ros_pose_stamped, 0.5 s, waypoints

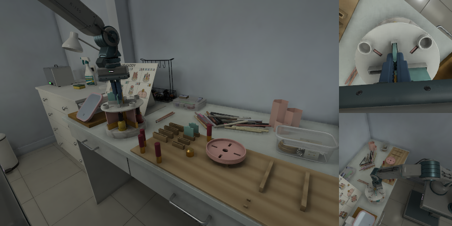R 559 212 169, 1 -1 -100, -63 78 -1, 4. Base. Camera 177 -368 349, 72 59 -37, 61 -79 -7
pose: {position: {x: 0.5592, y: 0.2118, z: 0.1690}, orientation: {x: -0.332, y: 0.943, z: -0.005, w: 0.002}}
gripper: {position: 0.0041}
base: {forward: 0.0000, left: 0.0000, turn_left: 0.000}

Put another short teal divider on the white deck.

pose: {position: {x: 0.5593, y: 0.2120, z: 0.1679}, orientation: {x: -0.332, y: 0.943, z: -0.005, w: 0.002}}
gripper: {position: 0.0238}
base: {forward: -0.0001, left: 0.0000, turn_left: 0.000}
